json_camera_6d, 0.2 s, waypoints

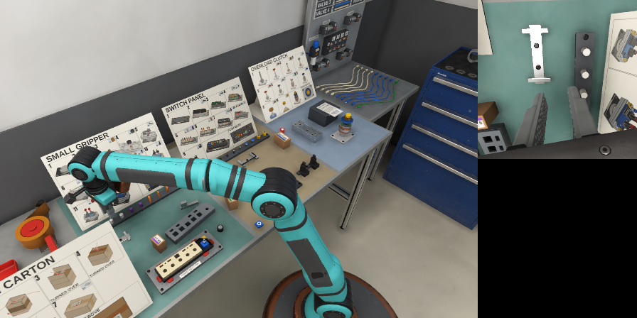R -443 181 1070, 0 74 67, -80 -40 45, 26. Base. Camera 975, 0 -74 -67
{"arm": {"position": [-0.443, 0.181, 1.070], "rotation": [-0.601, 0.533, -0.596, -0.800, -0.402, 0.447], "gripper": 0.026}, "base": [0.000, 0.000, 0.000]}

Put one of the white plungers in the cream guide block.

{"arm": {"position": [-0.492, 0.194, 1.095], "rotation": [-0.564, 0.548, -0.617, -0.826, -0.382, 0.415], "gripper": 0.026}, "base": [0.000, 0.000, 0.000]}
